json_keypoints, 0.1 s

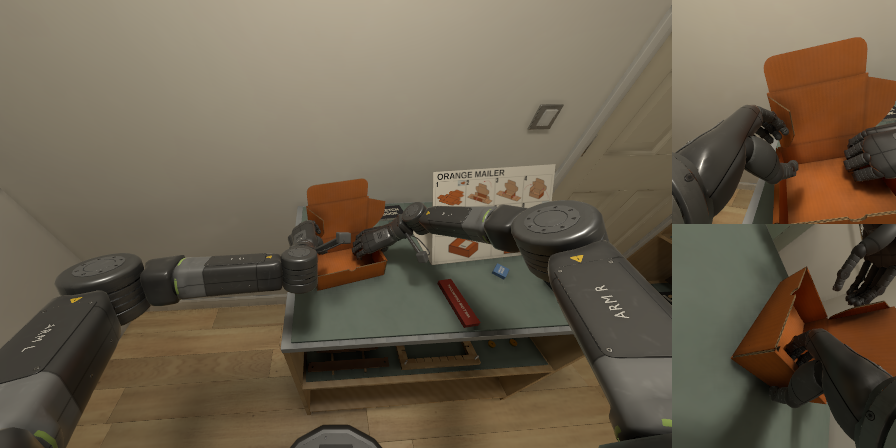R 607 -110 828, 36 10 -93, -23 97 2, 46, tips 15 15 124, 20 77 125, 4 75 125, -12 72 121, -28 74 109. L 560 44 942, 52 -29 -80, -82 -44 -38, 43, tips 15 -17 124, 21 -76 125, 4 -76 126, -12 -77 121, -28 -79 109. Base. Head 0 38. Camera 96 -1 1397, 76 0 -65, 0 -100 0
{"right": {"points": [563.6, -122.6, 939.1, 614.4, -142.1, 827.2, 599.5, -78.0, 828.6], "thumb": [14.7, 15.5, 124.4], "index": [20.2, 77.2, 125.2], "middle": [3.8, 75.2, 125.1], "ring": [-12.3, 71.7, 121.2], "little": [-27.9, 73.8, 109.3]}, "left": {"points": [497.0, 79.2, 1038.3, 533.7, 30.5, 930.2, 585.7, 58.1, 954.1], "thumb": [14.6, -17.4, 123.9], "index": [21.3, -76.0, 125.1], "middle": [3.9, -75.9, 125.6], "ring": [-12.5, -76.5, 121.3], "little": [-27.7, -78.8, 109.3]}, "base": [0.0, 0.0, 0.000], "head": [-0.002, 0.664]}

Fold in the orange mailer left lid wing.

{"right": {"points": [562.6, -121.1, 929.8, 612.3, -135.6, 818.6, 600.8, -86.2, 818.6], "thumb": [15.6, 20.3, 124.3], "index": [21.2, 75.7, 125.6], "middle": [3.9, 74.7, 125.1], "ring": [-12.3, 71.7, 121.3], "little": [-27.9, 73.6, 109.3]}, "left": {"points": [483.2, 101.7, 1047.6, 512.4, 53.9, 936.7, 567.1, 80.1, 958.5], "thumb": [14.1, -17.9, 123.9], "index": [21.4, -76.9, 125.2], "middle": [3.9, -76.1, 125.7], "ring": [-12.5, -76.4, 121.3], "little": [-27.8, -79.0, 109.3]}, "base": [0.0, 0.1, 0.000], "head": [-0.003, 0.663]}
